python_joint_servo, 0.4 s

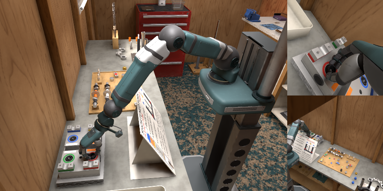R joints -20 60 82 1 0, 686 250 95, 0 0 -100, 94 35 0, 19, tips 15 30 124, 24 64 125, 6 63 125. Torso joints 759. Base. Camera 533 873 846, -8 -81 -58, -100 9 2
arm.servo_j([-0.357, 1.046, 1.432, 0.020, -0.004])
arm.gripper.move(0.019)
arm.move_thumb(0.015, 0.030, 0.124)
arm.move_index(0.024, 0.064, 0.125)
arm.move_middle(0.006, 0.063, 0.125)
torso.move(0.759)
base.move(0.000, 0.000, 0.000)

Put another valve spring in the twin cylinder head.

arm.gripper.move(0.034)
arm.move_thumb(0.015, 0.021, 0.124)
arm.move_index(0.024, 0.073, 0.125)
arm.move_middle(0.006, 0.073, 0.125)
base.move(0.000, 0.000, 0.001)
